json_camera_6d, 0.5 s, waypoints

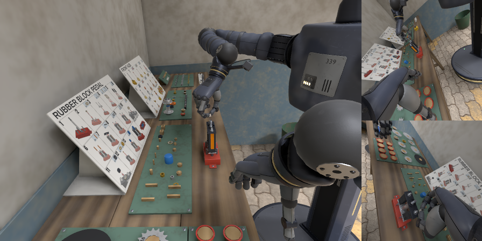R 97 -12 740, 7 90 42, -78 31 -54, 0, tips 17 35 106, 19 56 108, 6 45 63, -10 42 56, -22 42 51. L 155 150 381, 6 91 42, 19 40 -90, 96, tips 15 12 123, 21 -106 124, 4 -106 125, -13 -107 122, -28 -104 102. Base. Camera 447, -7 -90 -42
{"right": {"position": [0.097, -0.012, 0.740], "rotation": [0.616, 0.295, -0.731, -0.785, 0.312, -0.536], "gripper": 0.000, "thumb": [0.017, 0.035, 0.106], "index": [0.019, 0.056, 0.108], "middle": [0.006, 0.045, 0.063], "ring": [-0.010, 0.042, 0.056], "little": [-0.022, 0.042, 0.051]}, "left": {"position": [0.155, 0.150, 0.381], "rotation": [0.979, -0.137, 0.152, 0.195, 0.399, -0.896], "gripper": 0.096, "thumb": [0.015, 0.012, 0.123], "index": [0.021, -0.106, 0.124], "middle": [0.004, -0.106, 0.125], "ring": [-0.013, -0.107, 0.122], "little": [-0.028, -0.104, 0.102]}, "base": [0.000, 0.000, 0.000]}

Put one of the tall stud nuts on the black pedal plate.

{"right": {"position": [0.099, -0.005, 0.743], "rotation": [0.607, 0.299, -0.736, -0.791, 0.310, -0.527], "gripper": 0.000, "thumb": [0.018, 0.039, 0.104], "index": [0.019, 0.051, 0.106], "middle": [0.006, 0.045, 0.063], "ring": [-0.010, 0.043, 0.056], "little": [-0.022, 0.042, 0.051]}, "left": {"position": [0.155, 0.150, 0.381], "rotation": [0.979, -0.137, 0.152, 0.195, 0.399, -0.896], "gripper": 0.096, "thumb": [0.015, 0.012, 0.123], "index": [0.021, -0.106, 0.124], "middle": [0.004, -0.106, 0.125], "ring": [-0.013, -0.107, 0.122], "little": [-0.028, -0.104, 0.102]}, "base": [0.000, 0.000, 0.000]}
